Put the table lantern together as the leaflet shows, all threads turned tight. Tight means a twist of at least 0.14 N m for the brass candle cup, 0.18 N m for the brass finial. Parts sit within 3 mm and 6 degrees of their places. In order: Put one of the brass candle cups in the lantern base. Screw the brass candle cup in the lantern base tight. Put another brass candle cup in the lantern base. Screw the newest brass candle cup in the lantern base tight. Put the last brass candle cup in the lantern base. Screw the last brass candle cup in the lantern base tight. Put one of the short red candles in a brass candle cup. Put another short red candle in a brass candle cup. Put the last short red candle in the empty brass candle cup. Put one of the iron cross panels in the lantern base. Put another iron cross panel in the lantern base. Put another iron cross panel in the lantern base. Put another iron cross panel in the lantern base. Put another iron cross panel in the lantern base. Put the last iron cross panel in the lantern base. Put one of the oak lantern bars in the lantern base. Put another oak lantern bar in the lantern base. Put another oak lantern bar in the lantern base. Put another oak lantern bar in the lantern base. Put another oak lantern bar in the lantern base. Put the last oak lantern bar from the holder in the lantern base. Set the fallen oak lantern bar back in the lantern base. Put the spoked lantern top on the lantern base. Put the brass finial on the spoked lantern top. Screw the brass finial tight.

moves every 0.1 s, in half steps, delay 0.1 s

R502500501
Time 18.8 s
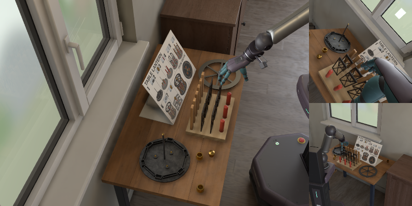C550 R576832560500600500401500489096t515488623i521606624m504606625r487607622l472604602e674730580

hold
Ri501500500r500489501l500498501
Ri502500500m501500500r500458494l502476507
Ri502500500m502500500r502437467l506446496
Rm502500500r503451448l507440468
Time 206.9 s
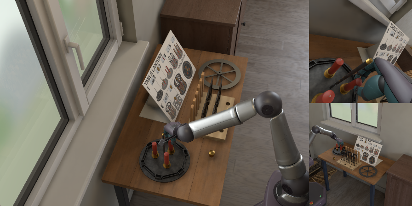C550 R501875510499600506455495589013t515530625i525559626m506558626r490543556l478542551e592778479

hold
hold
hold
R501500503496500500500
R502502507493500502500
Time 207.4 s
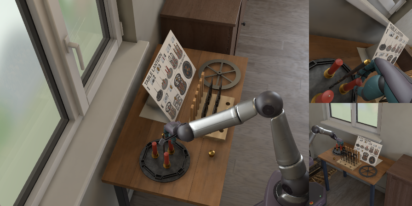C550 R501874510499600506455495589014t515530625i525559626m506558626r490543556l478542551e592778479

R503504508
R502504505
R502508501498500499500
R503510499
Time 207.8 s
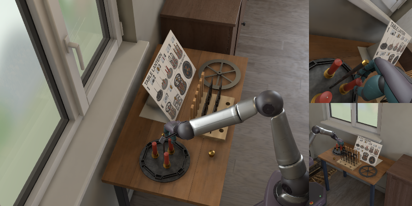C550 R501875511498600502455497589014t515530625i525559626m506558626r490543556l478542551e593778480

R503508499
hold
hold
R502498501
R503490499e505500504
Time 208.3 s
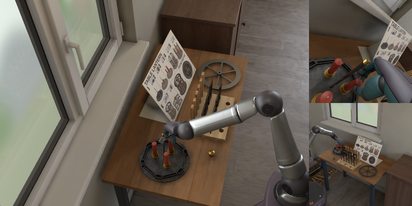C550 R501876510499600502455498589013t515530625i525559626m506558626r490543556l478542551e593779480

R503488499
hold
hold
hold
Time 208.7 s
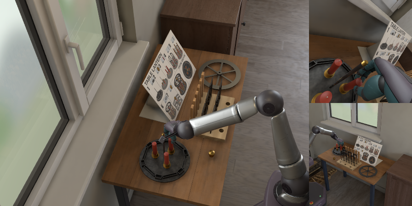C550 R501874510499600502455498589014t515530625i525559626m506558626r490543556l478542551e593779481

hold
R502504501
R502508501
R502512501
R501510498
hold
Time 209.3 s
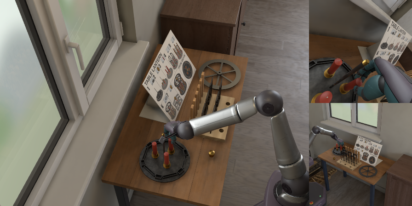C550 R501875511499600502455498589013t515530625i525559626m506558626r490543556l478542551e593779481

R503506499
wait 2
Rt502508498i498493498m500499499
Rt500501500i500499500m500500501
Rt500498500i500502500m500502500
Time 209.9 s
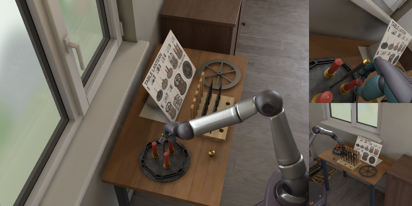C550 R501876510499600502455498589014t515530625i525559626m506558625r490543556l478542551e593779481

Rt500496500i500504500m500504500
Rt500491499i500511499m500512499r500499502l500499501
Rt500489499i499513499m500513500r500497503l501497503
Rt500495499i499509499m500509500r500498506l501498505
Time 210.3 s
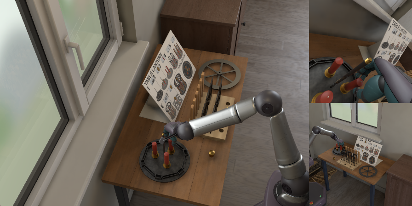C550 R501877510499600502455498589029t515523625i525567626m506567625r490542557l478541551e592779481

Rt501500500i499503500r500499504
Rt500502500l500500502
Rr500500502l500500502
R502492501t500501500
R502482501r500500502
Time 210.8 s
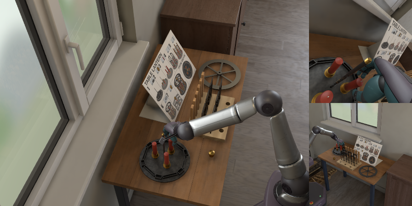C550 R501876510499600502455498589037t515521624i524573626m506573625r490540562l478539556e592779481

R509468505500496500500r500500502l501500502
R525458514500488500500r500500502
R553460531499478502500r500500502l500500502
R586474550500466500500l500500501e595474502
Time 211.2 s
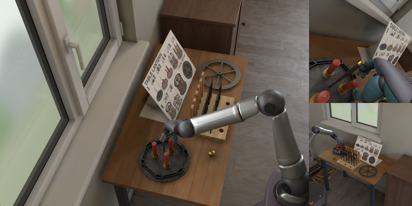C550 R502872511499600502452498588036t515521624i524573626m506573625r490540565l479539559e596777480

R594488557500462500500
R578498547498468499500
R547498529500478500500
R521498512500488500500
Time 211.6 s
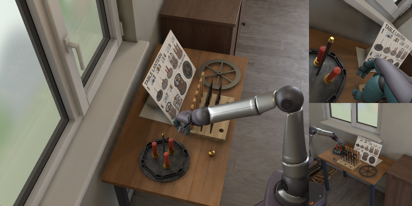C550 R517869520499600501436498577036t515521624i524573626m506573625r490540566l479539559e611773481

hold
R503500499
hold
hold
hold
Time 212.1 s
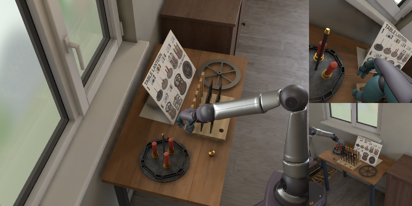C550 R519869522499600501432498573036t515521624i524573626m506573625r490540566l479539560e614773481

R503496499
R503488499e502490501
R503472499e501474503
R502456501e499458502
R502442501e503448499
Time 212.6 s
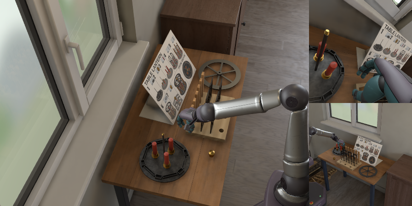C550 R519867521499600501432498573036t515521624i524573626m506573625r490540566l479539560e615772481

R500434500e504446495
R501440498e503448497
R503446499e501450498
R503452499e499450502
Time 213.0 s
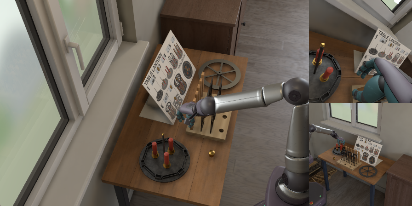C550 R519857522499600501432498573036t515521624i524573626m506573625r490540566l479539560e615763481

R503458499e497450503
R501472498e494462504
hold
hold
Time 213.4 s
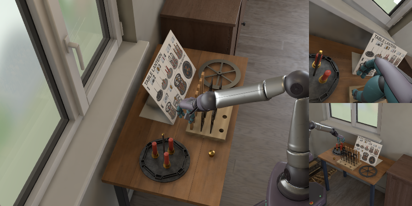C550 R519850522499600501432498573036t515521624i524573626m506573625r490540566l479539560e615754481

hold
R503496499
hold
hold
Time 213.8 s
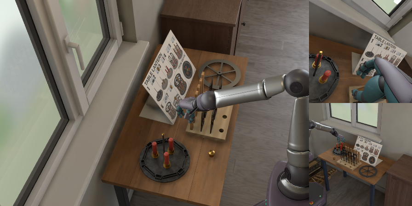C550 R519849522499600501432498573036t515521624i524573626m506573625r490540566l479539560e614754481

R507498503500498500500
R516498508500494500500
R541498522500482500500
R571500540498470499500
R598500558498458499500e627544561
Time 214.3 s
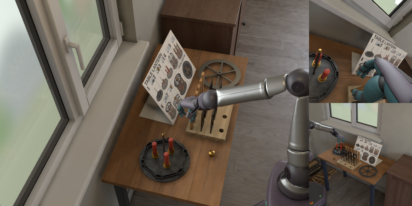C550 R521849523499600501429498570036t515521624i524573626m506573625r490540566l479539560e617754482

R613500569498452499500e657574581
R616510572500450500500e666602587
R613528569500450500500
R593542554500458500500
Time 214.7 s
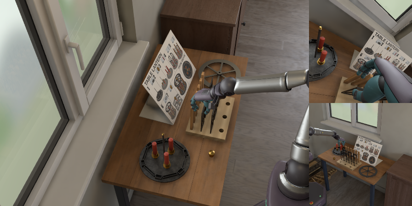C550 R539850534500600500413500549036t515521624i524573626m506573625r490540566l479539560e641764494

R563544537500470500500
R534532517500482500500
hold
hold
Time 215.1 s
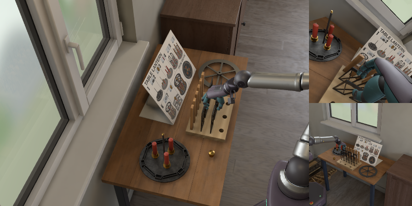C550 R552857542499600500405499530036t515521624i524573626m506573625r490540566l479539560e658781503

hold
hold
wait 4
R498504499t500505500i500494500m500495500
R496510499501500498500
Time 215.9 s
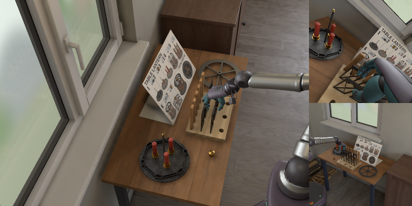C550 R553858542499600500404500529036t515521624i524572626m506573625r490540566l479539560e658782503

R498516499i500493500m500495500
R498520499t500504500i500494500m500494500
R501520498t500504500i500494500m500495500
R501518498t500504500i500493500m500494500
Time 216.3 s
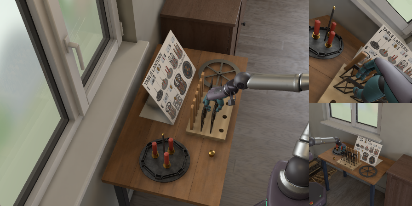C550 R552861542500600500404500529022t515527624i524564626m506565626r490540566l479539560e657782504

Rt500504500i500493500m500494500
Rt500504500i500493500m500494500
Rt500504500i500493499m500494499
Rt500504500i500494499m500494499
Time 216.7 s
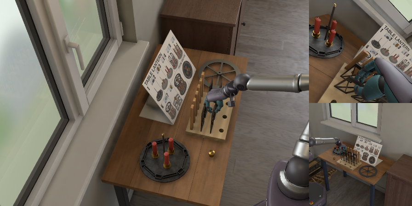C550 R552863542500600500404500529009t515532624i524555626m506558626r490540566l479539560e657783504

Rt500505500m500495500
Rt500501500i499499500m500498500
Rt500505498i499497499m500500499
Rt501510496i498494497m499498497r500500497l500500498
Rt501514495i498493497m499496497l501500497
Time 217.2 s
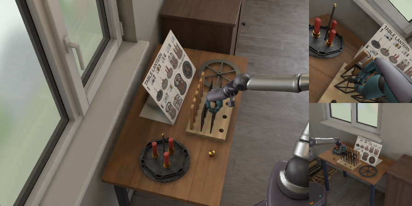C550 R552863542500600500404500529002t515535624i524552626m506553625r490540566l479539559e657783504

Ri498493497r500500497
R499494497i498492497r500500497l501501497
R499486497r500500497
R501464498m500496499r500500497l500500498
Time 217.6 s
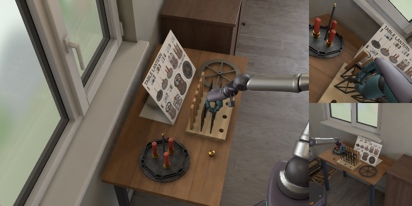C550 R552862542500600500404500529001t515536624i524552625m506552624r490540561l479539556e657783504

R501440498r500500497l500500498
R500414496e510480478
R496398488500498500500r500501498l500501498e509478476
R489390466500492500500e508474473
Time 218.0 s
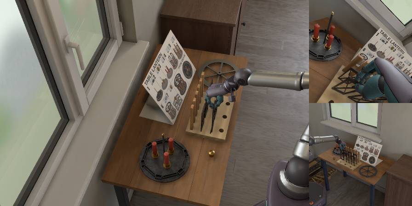C550 R552852542500600500404500529001t515536624i524551625m506553625r490540558l479540553e657780502

R480386439500484500500e504470474
R470388405500474500500r499501499l500501499
R459392382500468500500
R450408372500464500500
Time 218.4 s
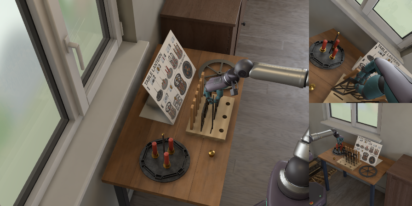C550 R548832531500600500402500519001t515536624i524551625m506553625r490542557l478541552e658775497

R444428372498462499500m500495497r500501499l500501499e469486503
R438454380498462499500e457496518
R433476389498462499500
R424490401500462500500
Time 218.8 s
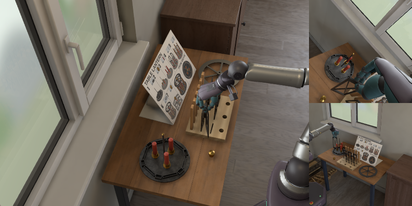C550 R538821509500600500400500497000t515536624i524551625m506552624r490543556l478542551e654771496

R417496409500462500500
R408498420499462502500
R401498433499462502500
R392498446500462500500e373530542
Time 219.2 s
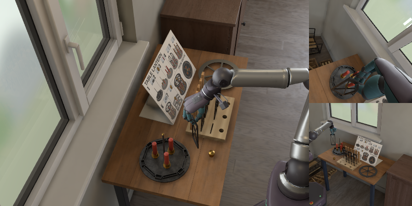C550 R523820494500600500404500473000t515536624i524551625m506552624r490543556l478542551e640772502

R384502456500462500500
R376516466500462500500
R371536474499462502500
R366564481499464502500
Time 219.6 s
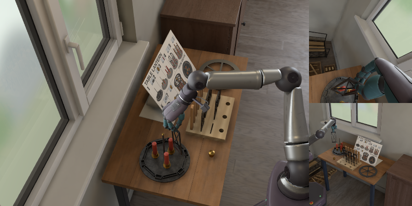C550 R502822486501600500412500452000t515536624i524551625m506552624r490543556l478542551e616778508

R368588488499464502500e343594502
R381604491500468500500e359598494
R403610495502474501500e387592489
R439608496502484501500e427574494
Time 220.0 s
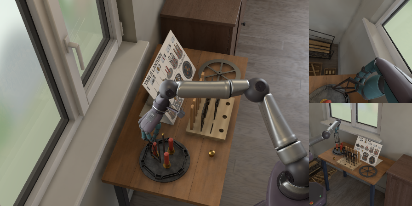C550 R480837484501600499425500434000t515536624i524551625m506552624r490543556l478542551e588793509

R471598498
R491574501
R498546499
hold
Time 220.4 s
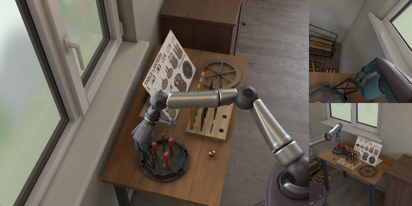C550 R474854484501600500428500430000t515536624i524551625m506552624r490543556l478542551e579803509

R503506499
hold
hold
hold
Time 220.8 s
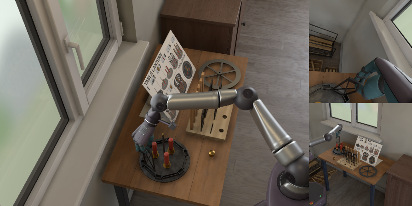C550 R474856484500600500428500431000t515536624i524551625m506552624r490543556l478542551e579805509

Rt503512496
hold
hold
R502496501
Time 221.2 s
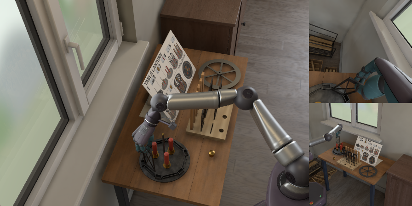C550 R474856484500600500428500431001t515536624i524551625m506552624r490543556l478542551e579805510

hold
hold
hold
R501502496
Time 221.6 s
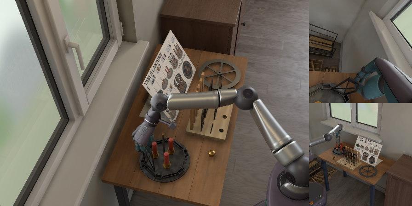C550 R474855484500600500428500431001t515536624i524551625m506552624r490543556l478542551e579805510

R500504494500504500500
R500508494502506501500
R500506494501506503500
R500508496501506503500
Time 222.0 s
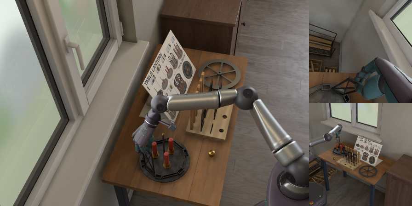C550 R473857484500600500427500432001t515536624i524551625m506552624r490543556l478542551e579804510

R500506496499506502500
R500504496500504500500
hold
hold
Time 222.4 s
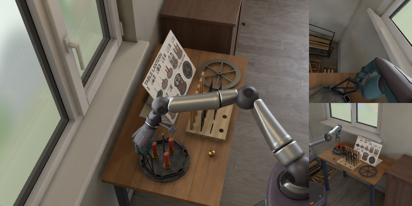C550 R473858483500600500425500434001t515536624i524551625m506552624r490543556l478542551e580804510

R503498499
hold
hold
hold
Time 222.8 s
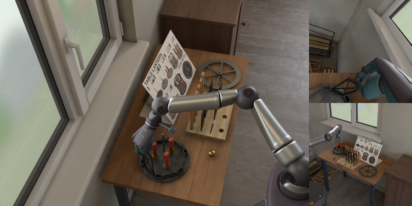C550 R473858483500600501425500434001t515536624i524551625m506552624r490543556l478542551e580804510

R501498498
hold
R501500498500502500500
R501500498
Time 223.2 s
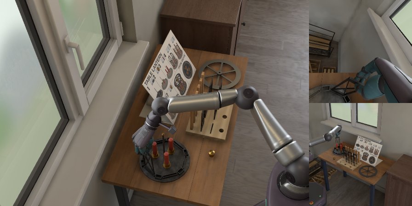C550 R473858483500600501425500434001t515536624i524551625m506552624r490543556l478542551e580804510

R501500498
R501504498
R501508498
R503508499
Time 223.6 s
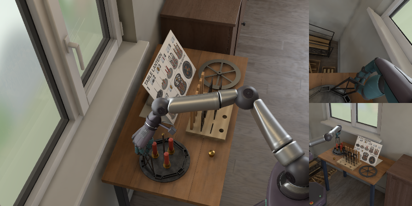C550 R473859483500600500424500435001t515536624i524551625m506552624r490543556l478542551e580804510

hold
hold
Rt501512497
R501498498
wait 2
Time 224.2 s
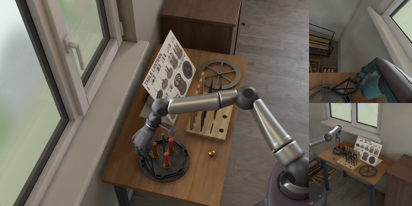C550 R473860483500600500424500435001t515536624i524551625m506552624r490543556l478542551e580805510

hold
R501498498
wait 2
R506504502
R511510506
R512512509
R511510506
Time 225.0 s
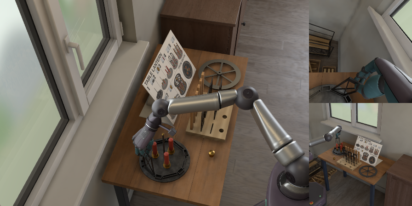C550 R473861483500600501424500435000t515536624i524551625m506553624r490543556l478542551e580805510

R506506502
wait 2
R502500501
hold
R503498499
hold
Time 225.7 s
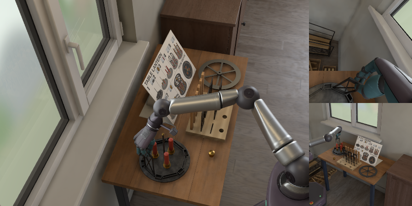C550 R474862484500600500424500435000t515536624i524551625m506552624r490543556l478542551e581805511

hold
R501500498t501506498i499496498m500498499
Rt501500500i500500501m500499500
Rt500498500i500502500m500502500
Rt500496500i501507501m500504500
Rt500492500i500511500m500510500r500499502l500499501
Rt500492500i501514500m500509501r500497503l501497503
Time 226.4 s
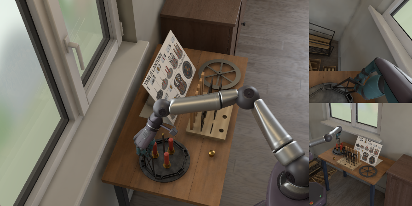C550 R474862484500600500424500435005t515533625i524552626m506555624r490543556l478542551e581805511

R502498501t500497500i500510499r500498506l500499504
Rt500501500i500504499r500499504l500499503
Rm500501500r500500503l501499505
Rr500500502
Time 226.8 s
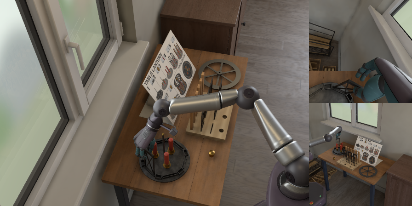C550 R474862484500600501424500435022t515528625i524565626m506563625r490540561l478540554e581805511

R503494499r500500502l501500504
R503486499r500500502l500500502
R503466499r500500502e499494497
R502438501r500500502
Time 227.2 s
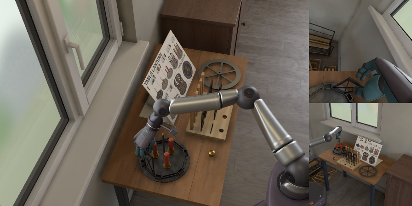C550 R474862484500600500424500435020t515529625i524564626m506564625r490540564l479539559e581805511

R514414509500504500500
R531400525500510500500
R558412550500518500500
R584436577500528500500e598454524
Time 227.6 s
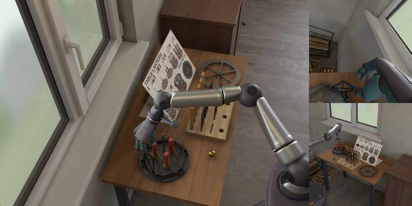C550 R476849486500600500423500437020t515529625i524565626m507564625r490540566l479539560e584799510

R603464595500534500500
R613484603500538500500
R615494603500538500500
R616500606500538500500e626476507
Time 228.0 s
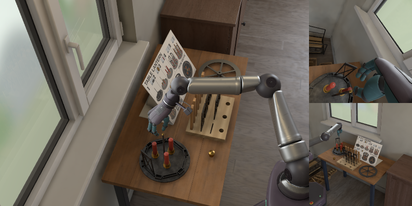C550 R492840501499600501412500452020t515529625i524565626m507564625r490540566l479539560e603791514

R616500606498540499500e620482500
R616500606498540499500e614484494
R617498604500540500500e608484485
R617498604501538498500e601486481
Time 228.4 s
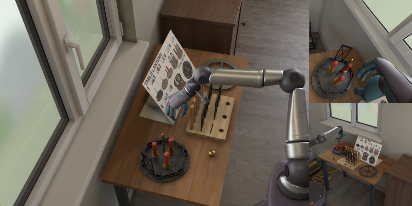C550 R512841520499600500403499475020t515529625i524565626m507564625r490540566l479539560e625787515

R615498603501538498500e592488477
R615498603501538498500e585490474
R617508604500538500500e580496475
R617522604500540500500e575504477
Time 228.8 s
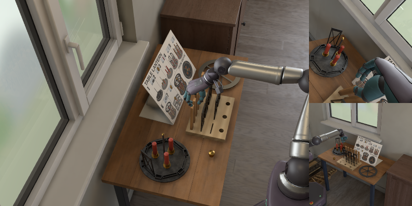C550 R532841538500600500400500498020t515529625i524565626m507564625r490540566l479539560e643785511

R612548600500538500500
R601576594500534500500
R581586574500528500500
R554572548501518498500
